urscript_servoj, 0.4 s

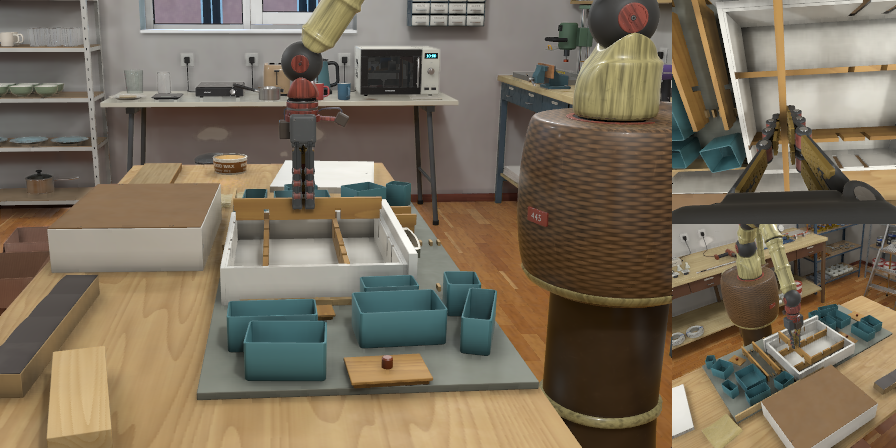R joints 26 34 33 78 0 34 -7, 588 -273 128, 0 0 -100, 33 95 0, 9. Torso joints 364. Base. Camera 1141 1201 509, -38 -89 -27, -92 39 0
servoj([0.4560, 0.5982, 0.5781, 1.3668, -0.0036, 0.5946, -0.1214])
rq_move(237)
set_torso([0.364])
set_base([0.000, 0.000, 0.0000])

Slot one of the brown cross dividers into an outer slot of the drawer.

servoj([0.4517, 0.6085, 0.5783, 1.3593, -0.0184, 0.5938, -0.1135])
rq_move(254)
set_base([0.000, 0.000, 0.0001])
